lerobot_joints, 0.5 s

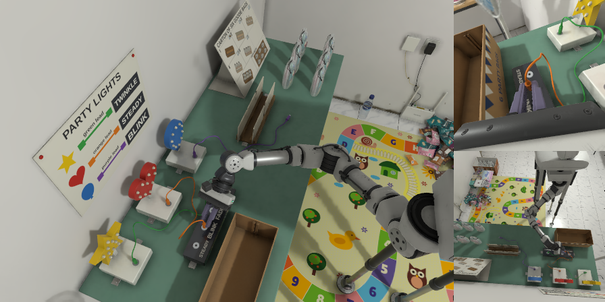R joints 58 71 -79 91 109 -66 129, 819 40 95, 19 75 -64, 97 -24 0, 12. Torso joints 572. Base. Camera 630 452 1105, 16 -57 -80, -96 -28 0
{"j1.pos": 58.0, "j2.pos": 71.4, "j3.pos": -79.4, "j4.pos": 90.9, "j5.pos": 109.0, "j6.pos": -66.0, "j7.pos": 128.6, "grip.pos": 11, "t1.pos": 572.4, "forward.pos": 0.0, "left.pos": 0.0, "turn_left.pos": 0.0}

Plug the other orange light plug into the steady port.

{"j1.pos": 53.2, "j2.pos": 71.5, "j3.pos": -81.5, "j4.pos": 90.0, "j5.pos": 107.2, "j6.pos": -61.5, "j7.pos": 131.2, "grip.pos": 0, "t1.pos": 572.3, "forward.pos": 0.0, "left.pos": -0.1, "turn_left.pos": 0.0}
